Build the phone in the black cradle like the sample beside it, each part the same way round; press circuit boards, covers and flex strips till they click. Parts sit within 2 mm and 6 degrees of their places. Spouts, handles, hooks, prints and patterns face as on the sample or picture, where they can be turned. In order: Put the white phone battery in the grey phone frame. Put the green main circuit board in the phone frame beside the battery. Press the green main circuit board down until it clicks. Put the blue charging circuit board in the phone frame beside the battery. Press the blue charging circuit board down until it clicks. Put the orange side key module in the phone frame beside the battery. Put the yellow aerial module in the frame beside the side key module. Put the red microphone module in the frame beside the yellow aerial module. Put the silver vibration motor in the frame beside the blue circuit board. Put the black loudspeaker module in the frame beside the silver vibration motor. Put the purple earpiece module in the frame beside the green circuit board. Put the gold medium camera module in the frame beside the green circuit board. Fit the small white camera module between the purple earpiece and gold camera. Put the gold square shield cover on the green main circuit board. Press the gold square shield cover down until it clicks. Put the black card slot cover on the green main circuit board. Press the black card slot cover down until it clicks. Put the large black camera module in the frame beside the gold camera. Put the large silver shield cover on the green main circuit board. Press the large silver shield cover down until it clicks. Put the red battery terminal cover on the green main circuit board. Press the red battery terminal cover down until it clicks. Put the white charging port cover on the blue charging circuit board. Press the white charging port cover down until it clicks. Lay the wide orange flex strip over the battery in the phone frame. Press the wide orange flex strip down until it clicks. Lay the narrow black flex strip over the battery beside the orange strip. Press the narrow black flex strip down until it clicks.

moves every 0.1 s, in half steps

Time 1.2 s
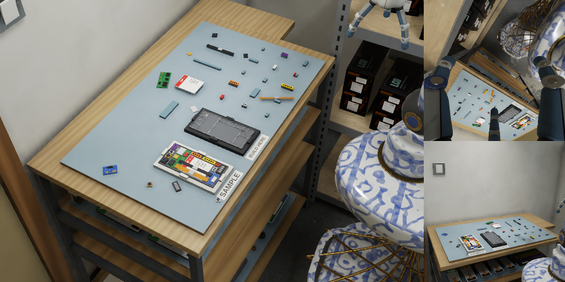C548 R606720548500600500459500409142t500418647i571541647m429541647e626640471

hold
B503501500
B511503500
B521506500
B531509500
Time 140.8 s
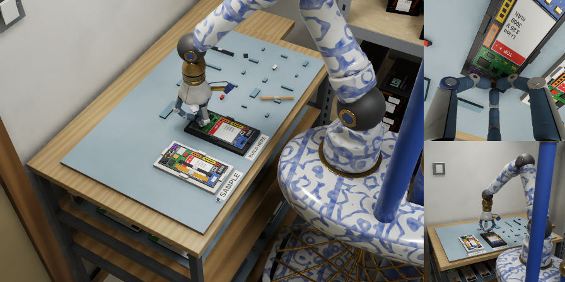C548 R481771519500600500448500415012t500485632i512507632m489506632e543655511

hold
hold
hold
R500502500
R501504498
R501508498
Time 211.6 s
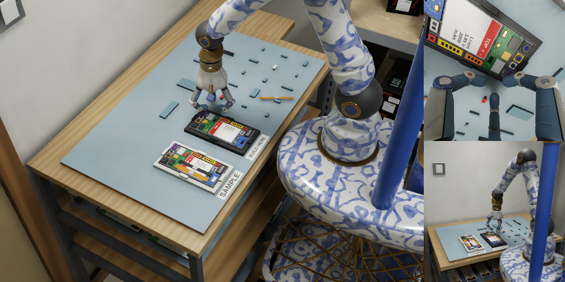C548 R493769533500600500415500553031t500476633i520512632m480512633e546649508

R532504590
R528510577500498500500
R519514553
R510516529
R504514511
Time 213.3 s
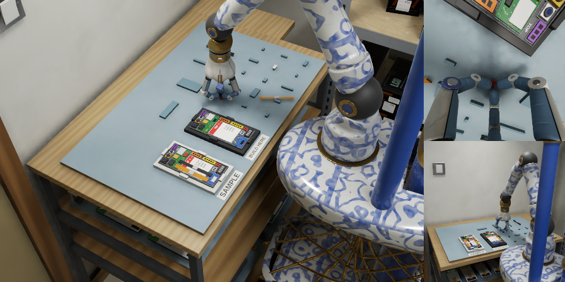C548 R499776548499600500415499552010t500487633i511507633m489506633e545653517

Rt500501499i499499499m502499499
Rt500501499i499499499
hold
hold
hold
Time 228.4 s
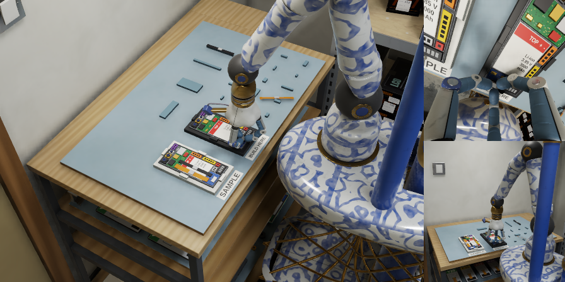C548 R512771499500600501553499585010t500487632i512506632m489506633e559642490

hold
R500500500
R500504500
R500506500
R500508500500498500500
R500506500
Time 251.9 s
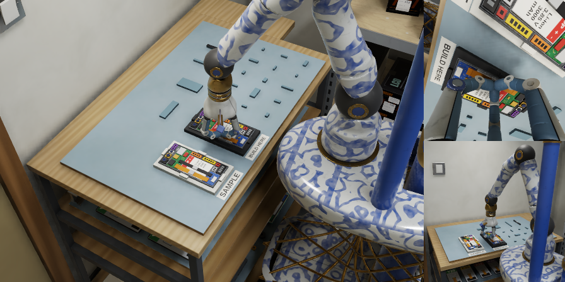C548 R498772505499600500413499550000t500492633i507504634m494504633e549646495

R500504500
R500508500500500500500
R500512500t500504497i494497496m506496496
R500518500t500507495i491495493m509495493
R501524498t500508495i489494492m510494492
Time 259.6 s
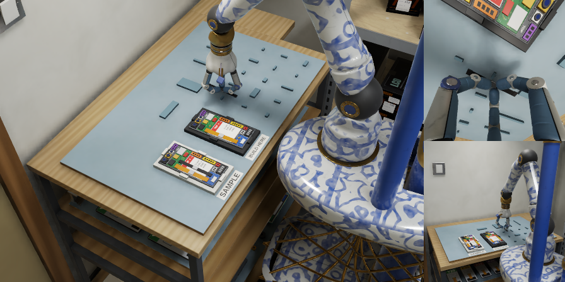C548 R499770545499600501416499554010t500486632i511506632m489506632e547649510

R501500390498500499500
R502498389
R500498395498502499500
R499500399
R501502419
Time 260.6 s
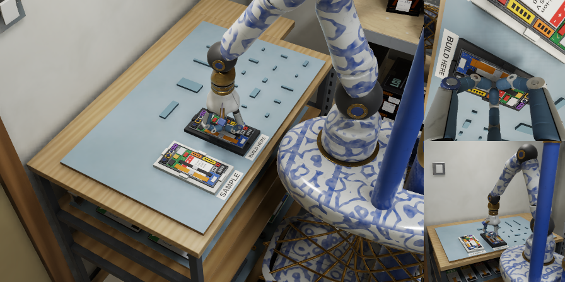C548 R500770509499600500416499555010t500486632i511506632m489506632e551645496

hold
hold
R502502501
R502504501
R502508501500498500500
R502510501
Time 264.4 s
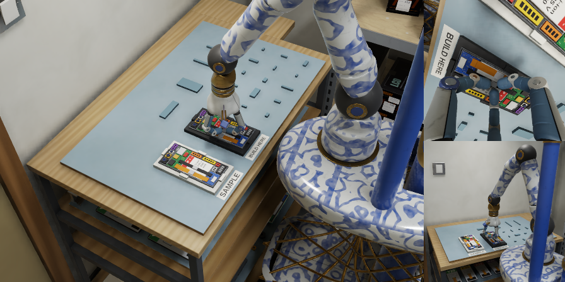C548 R500772509499600500413500549013t500485632i513507633m488507633e550646496

hold
hold
Rt500499500
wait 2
R501500498t500505500i496497500m504497500
R501502498
Ri496497500m505497500
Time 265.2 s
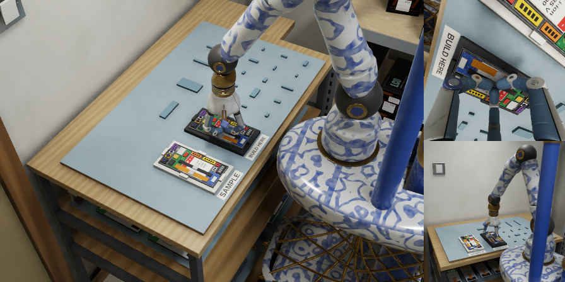C548 R500772509499600500413500549007t500489632i510506633m490505633e550646496

R500502500t500504501i495497500m505497500
R500506500t500504501i495498500m505498500
R500510500t500505500i495498500m505498500
R500516500t500501499i499499499m501499499
R500522500t500503497i495497496m505497496
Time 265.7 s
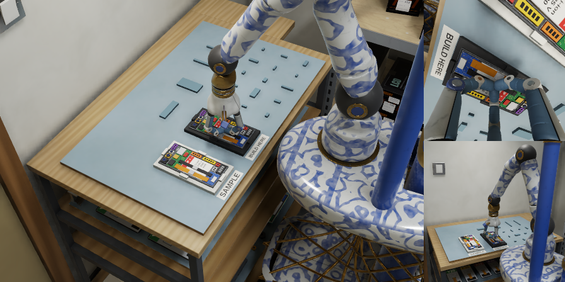C548 R500773509499600500413499549000t500492632i507504632m493504632e549646496

R500528500t500506496i491495494m509495494
R500530500t500508497i490494494m511494494
R500530500501500498500
Rt500506498
hold
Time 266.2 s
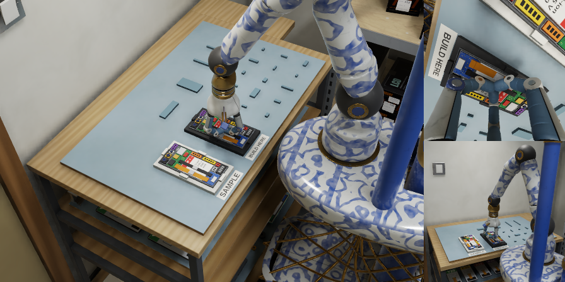C548 R500773509499600501413498549000t500493630i507503630m493503630e548646496

hold
hold
R501520498t500503499i492497496m508497496
R503512500t500494501i502502500m498502500
R503502500t500483504i513509502m487509502
R501490498t500479504i517511503m483511503
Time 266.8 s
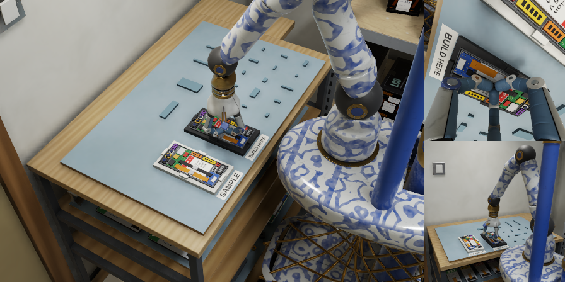C548 R500773509500600501413499549015t500484631i513507631m487507631e549646496

R500476500t500480503i518511503m482511503
R500468500t500491500i510506501m491505501
R499470504t500499499i503502500m497502500
R497474507t500502500
R494478511i499499500m501500500
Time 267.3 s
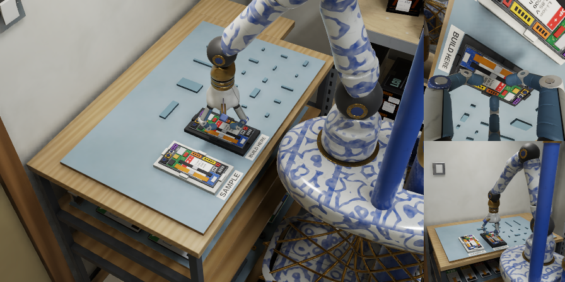C548 R500766510500600501413499549042t500472633i525515633m475514633e554644495

R495480509
R498488506
R499494504
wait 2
R500500500
hold
R500498500t500497500i502501500m498501500
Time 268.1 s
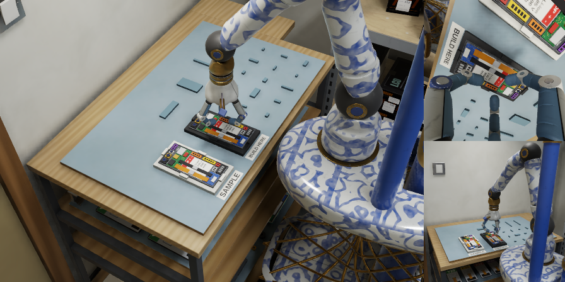C548 R499763511500600501413499549040t500472633i525514633m476514633e555644495

R500490500t500493503i507504505m493504505
R500480500t500490509i512507512m488507512
R500464500t500484513i515509513m485508513
R500450500t500482510i515509508m485508508
R500440500t500483504i514508503m485508503
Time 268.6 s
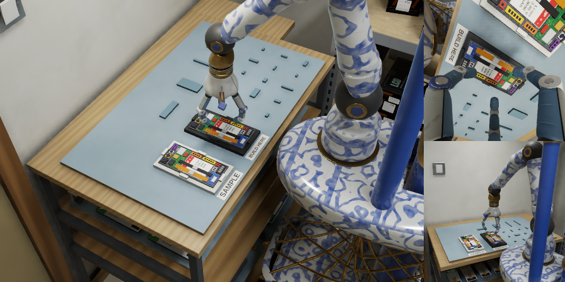C548 R499756511500600501413499549078t500454646i541524646m459524646e560642494

R500436500t500483501i513508501m486508501
R500438500
R500442500
R500458500
R500472500
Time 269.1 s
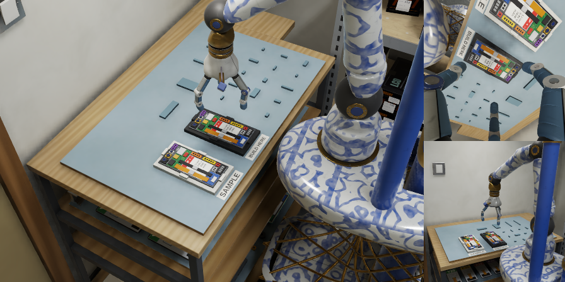C548 R499741511499600501413499549110t500437647i554531647m445531647e569640492

R500486500
hold
hold
hold
hold
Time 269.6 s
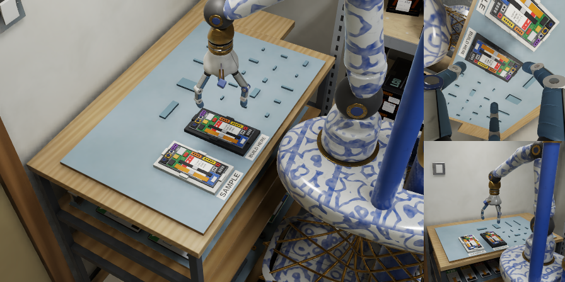C548 R499740511500600501413499549110t500437647i554532647m445531647e570640492

hold
hold
hold
hold
hold
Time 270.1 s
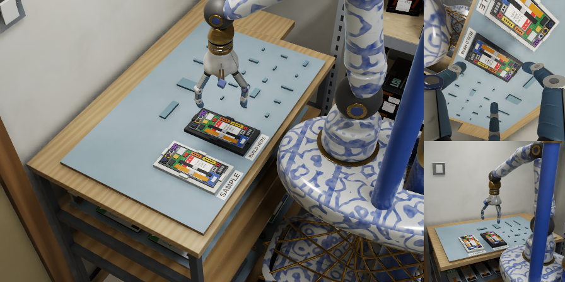C548 R499740511500600501413499549110t500437647i554532647m445531647e570640492

done
